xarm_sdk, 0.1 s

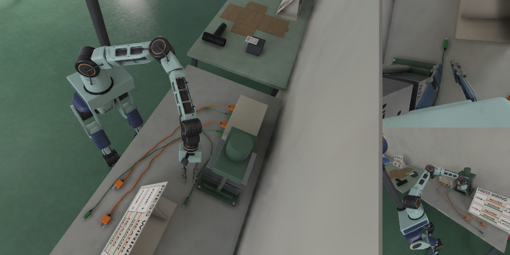R 691 55 75, 33 -27 -90, -70 -71 -5, 29. Base. Camera 923 -224 1071, -37 40 -84, 66 74 6
arm.set_servo_cartesian([691.2, 55.4, 75.2, -177.0, -25.1, -45.6])
arm.set_gripper_position(178)
base.move(0.0, 0.0, 0.0)

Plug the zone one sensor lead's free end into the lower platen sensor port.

arm.set_servo_cartesian([723.7, 13.9, 71.2, -175.8, -25.4, -56.6])
base.move(0.2, 0.1, 0.0)
